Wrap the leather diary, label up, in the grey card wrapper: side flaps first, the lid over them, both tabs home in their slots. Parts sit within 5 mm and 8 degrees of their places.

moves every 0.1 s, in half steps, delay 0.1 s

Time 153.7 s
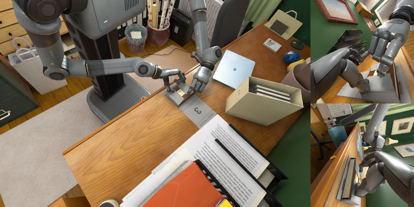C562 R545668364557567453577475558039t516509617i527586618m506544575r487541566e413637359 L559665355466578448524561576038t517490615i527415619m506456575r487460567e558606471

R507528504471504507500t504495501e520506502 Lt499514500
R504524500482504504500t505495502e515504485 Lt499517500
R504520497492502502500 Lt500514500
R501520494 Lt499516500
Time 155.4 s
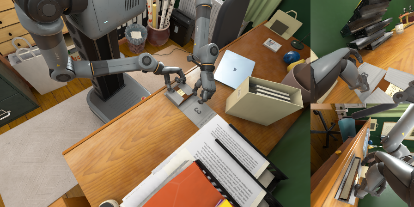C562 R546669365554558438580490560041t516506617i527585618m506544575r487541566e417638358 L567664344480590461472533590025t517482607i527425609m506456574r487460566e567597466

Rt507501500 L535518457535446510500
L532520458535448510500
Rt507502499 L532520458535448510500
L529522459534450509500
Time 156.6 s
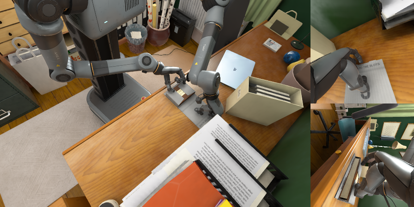C562 R546669365554558438580490560040t517508617i527586619m506544575r487541566e417638358 L579679327483598494414488549026t517483607i527425608m506456575r487460567e573595427

Li500499501
Rt507500501
Rt507500500 Li500499502
Ri500501500
Li500498502
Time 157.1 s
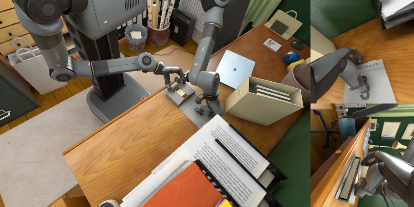C562 R546669365553558438580490559040t517508617i527586619m506544575r487541566e418638358 L579679327483598493413489549026t517483607i527425608m506456575r487460567e573595427

hold
L501510503
L502506505i500497502
L503502506
L502504508
L499504506505502498500
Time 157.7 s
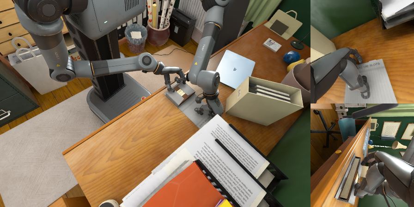C562 R546669365553558438580490559040t517508617i527586619m506544575r487541566e418638358 L579678328483598493414488549027t517483607i527423610m506456575r487460567e574595428

Rt507499500 L498502504518502492500
L499500497528504486500
L499498493533506481500i500501499e494480440
L499498493536506481500i500502499
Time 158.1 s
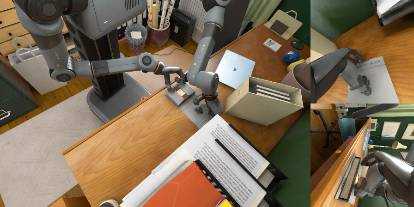C562 R546669365553558438580490560041t517507617i527585618m506544575r487541566e418638358 L579677329491599508414488549028t517483607i527422610m506456575r487460567e573592420

Rt507500501 L500498496536504481500i500502499
Ri500500501 L498500495533504481500
L498500495533506481500
L501500494534506480500
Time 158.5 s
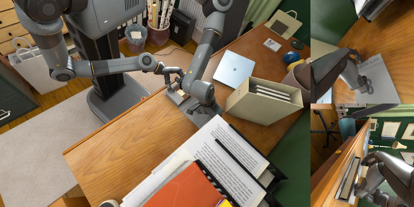C562 R546669365553558438580491559040t517507617i527585619m506544575r487541566e418638358 L579676329506594533414488549027t517483607i527424609m506456575r487460567e568591406

L499498493534504480500
Ri500501500 L498498495532508483500
L504496497526520494500e490484472
L506494501519530503500
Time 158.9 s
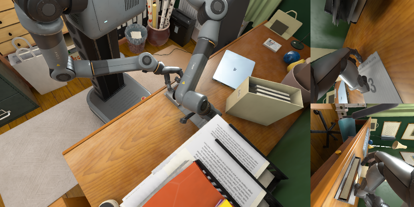C562 R546669365553558438580490559040t517508618i527585619m506544575r487541566e418638358 L579674329519583552414488550027t517483607i527424609m506456575r487460567e563592397

L507488504510534510500
L506486506507532513500
L506484506502532513500
L504484505500528512500
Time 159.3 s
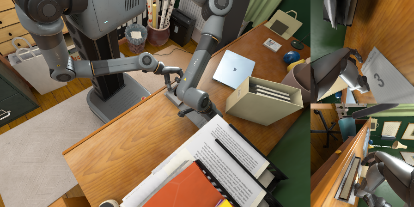C562 R546669365553558438580491559040t517508618i527585618m506544575r487541566e418638358 L580670330529579554432477569027t517483607i527424609m506456575r487460567e568585402

L505492503501516507500
Rt507499500i500500501
hold
hold
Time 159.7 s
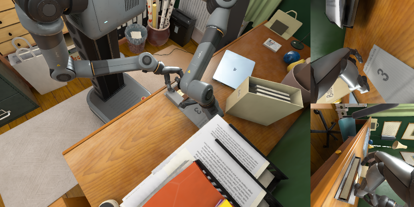C562 R546669365553558438580491559040t517508617i527585619m506544575r487541566e418638358 L580668331531580551441474576027t517483607i527424609m506456575r487460567e570583404

hold
hold
L504508497
hold
hold
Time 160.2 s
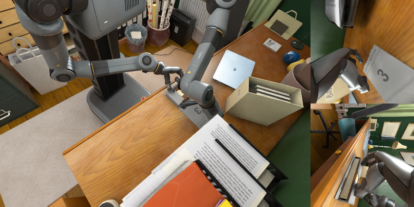C562 R546669365553558438580490560041t517507617i527585619m506544575r487541566e418638358 L581669330531580551440474576027t517483607i527424609m506456575r487460567e570584404

hold
L505508496488490509500
L508512493473480517500e514500528
Rt508499500 L510514494463472521500
L510514494460468524500
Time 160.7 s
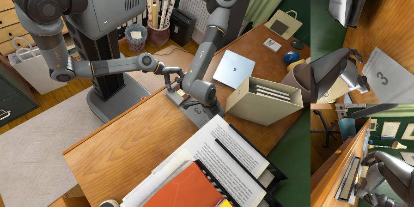C562 R546669365553558438580490560041t517507617i527585619m506544575r487541566e418638358 L581670329519588543435479573027t517483607i527424609m506456575r487460567e572585409

Ri500501500 L510516494459466525500
Rt508500500 L508518493456466526500
L507520495457468524500
L506522497463470521500e502522547
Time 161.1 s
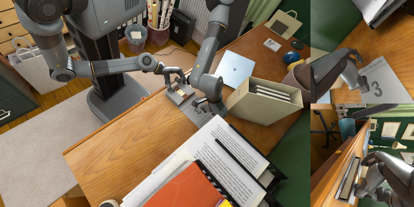C562 R546669365553558438580490560041t517507617i527585618m506544575r487541566e418638358 L581672327497598518422486561027t517483607i527424609m506456575r487460567e574589418

L505526498474478515500e499518531
L504528497483486511500
L503526499490492506500
Rt507500501 L503522499
